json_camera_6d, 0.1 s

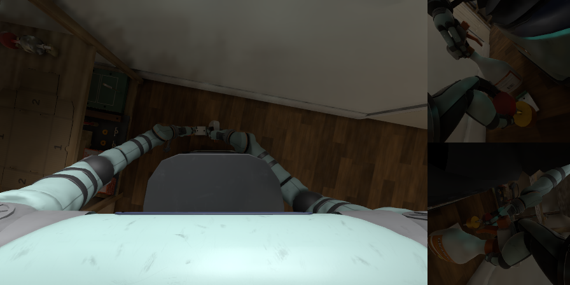R 10 -62 768, -5 -44 90, -100 3 -5, 25, tips 14 20 104, 17 58 105, 4 56 105. L -135 -59 859, 0 -10 99, -98 21 3, 44, tips 13 -11 104, 17 -68 105, 4 -68 105. Base. Head 0 62. Camera 1034, 0 1 -100
{"right": {"position": [0.010, -0.062, 0.768], "rotation": [0.006, 0.897, 0.442, -0.999, 0.030, -0.046], "gripper": 0.025, "thumb": [0.014, 0.020, 0.104], "index": [0.017, 0.058, 0.105], "middle": [0.004, 0.056, 0.105]}, "left": {"position": [-0.135, -0.059, 0.859], "rotation": [0.207, 0.973, 0.102, -0.978, 0.205, 0.026], "gripper": 0.044, "thumb": [0.013, -0.011, 0.104], "index": [0.017, -0.068, 0.105], "middle": [0.004, -0.068, 0.105]}, "base": [0.000, 0.000, 0.000], "head": [0.000, 1.082]}

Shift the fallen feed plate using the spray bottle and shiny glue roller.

{"right": {"position": [0.008, -0.059, 0.779], "rotation": [0.010, 0.897, 0.441, -0.998, 0.038, -0.054], "gripper": 0.010, "thumb": [0.017, 0.052, 0.091], "index": [0.017, 0.035, 0.097], "middle": [0.005, 0.044, 0.099]}, "left": {"position": [-0.135, -0.059, 0.868], "rotation": [0.207, 0.973, 0.104, -0.978, 0.206, 0.024], "gripper": 0.029, "thumb": [0.016, -0.048, 0.092], "index": [0.017, -0.044, 0.100], "middle": [0.005, -0.053, 0.101]}, "base": [0.000, 0.000, 0.000], "head": [-0.001, 1.081]}
